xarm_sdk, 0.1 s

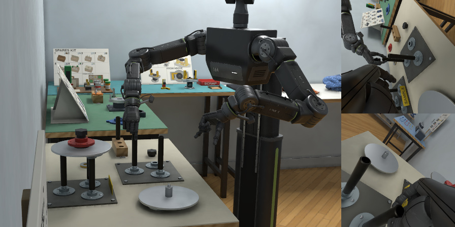R 570 -27 153, 0 0 -100, 57 82 0, 8, tips 11 26 105, 17 54 106, 6 38 58, -8 34 52, -18 34 47. L 481 285 201, 57 0 -82, 0 100 0, 61, tips 13 11 103, 13 -89 104, 5 -37 63, -8 -34 56, -18 -33 50. Base. Camera 1575 1510 649, -59 -78 -21, -80 60 2
right.set_servo_cartesian([570.2, -27.5, 152.9, -179.9, 0.0, 145.1])
right.set_gripper_position(79)
right.move_thumb(10.8, 25.6, 105.0)
right.move_index(16.6, 53.6, 106.0)
right.move_middle(5.6, 37.9, 58.4)
right.move_ring(-8.4, 34.1, 51.9)
right.move_little(-17.6, 34.1, 46.9)
left.set_servo_cartesian([481.4, 285.0, 201.3, 179.8, 35.1, 179.8])
left.set_gripper_position(641)
left.move_thumb(12.7, 10.6, 103.2)
left.move_index(12.6, -88.8, 103.8)
left.move_middle(4.8, -36.8, 62.7)
left.move_ring(-8.4, -33.7, 55.8)
left.move_little(-18.3, -32.7, 50.3)
base.move(0.0, 0.0, 0.0)

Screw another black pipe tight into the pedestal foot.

right.set_servo_cartesian([570.0, -27.6, 152.8, -179.9, 0.0, 145.1])
right.set_gripper_position(0)
right.move_thumb(16.8, 31.2, 103.0)
right.move_index(13.8, 48.7, 104.0)
right.move_middle(5.6, 37.9, 57.7)
right.move_ring(-8.5, 34.0, 51.8)
right.move_little(-17.2, 34.1, 47.0)
left.set_gripper_position(646)
left.move_thumb(12.6, 10.3, 103.3)
left.move_index(13.0, -89.0, 104.2)
left.move_middle(4.8, -36.7, 62.6)
left.move_ring(-9.0, -33.9, 55.8)
left.move_little(-18.1, -32.5, 50.7)
base.move(0.0, -0.1, 0.0)
